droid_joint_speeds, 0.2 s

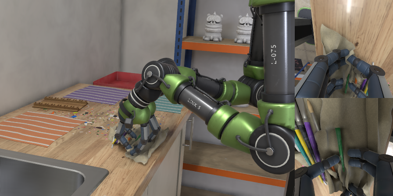R joints -41 -8 117 -25 -75 -142, 398 -5 912, 3 0 -100, -100 -5 -3, 16, tips 0 -17 130, 12 16 130, -12 16 131. L joints -26 -18 128 -15 -74 -150, 376 96 925, -2 -8 -100, 100 6 -3, 0, tips 0 14 143, 12 3 144, -12 4 145. Torso joints 697. Base. Camera 86 950 1330, 28 -92 -27, -95 -30 5

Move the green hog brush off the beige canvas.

[0.00, 0.00, 0.00, 0.00, 0.00, 0.00, 0.89, 0.000, 0.017, -0.001, 0.000, -0.013, 0.000, 0.000, -0.009, 0.002, 0.00, 0.00, 0.00, 0.00, 0.00, 0.00, 1.00, 0.000, 0.000, 0.000, 0.000, 0.000, 0.000, 0.000, 0.000, 0.000, 0.000, 0.000, 0.000, 0.00]
